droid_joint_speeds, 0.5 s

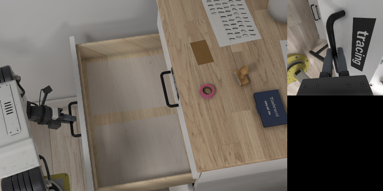R joints -11 92 78 -72 54 -102, 500 -75 42, -1 -78 -62, 0 -62 78, 10. Camera -201 -191 1517, 45 -9 -89, -17 -98 1

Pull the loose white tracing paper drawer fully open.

[-0.10, 0.01, -0.03, 0.11, 0.02, -0.02, 1.00]
